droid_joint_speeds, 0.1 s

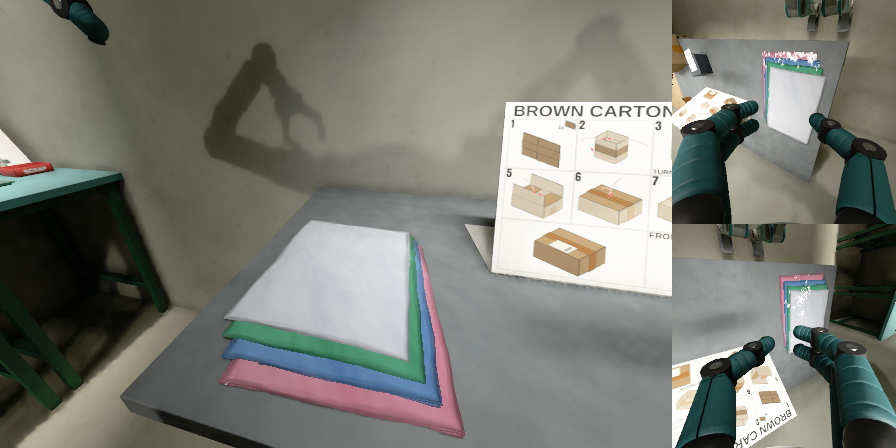R joints 66 80 -21 105 120 -98 -39, 400 -248 346, 0 49 -87, 0 87 49, 20, tips 0 -19 145, 12 18 147, -12 18 147. L joints 67 80 -24 106 121 -95 -39, 400 241 341, 0 -50 -87, 0 87 -50, 56, tips 0 37 145, 12 -36 147, -12 -36 146. Torso joints 477. Base. Head 12 27. Camera 198 20 260, 87 19 -45, 21 -98 0

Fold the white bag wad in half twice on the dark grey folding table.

[0.00, -0.01, -0.01, -0.02, -0.01, 0.00, -0.01, 0.84, 0.000, 0.000, 0.000, 0.000, 0.000, 0.000, 0.000, 0.000, 0.000, 0.01, -0.02, -0.01, -0.01, -0.01, -0.01, 0.00, 0.56, 0.000, 0.000, 0.000, 0.000, 0.000, 0.000, 0.000, 0.000, 0.000, 0.000, 0.021, 0.094, -0.03, 0.00, 0.00]
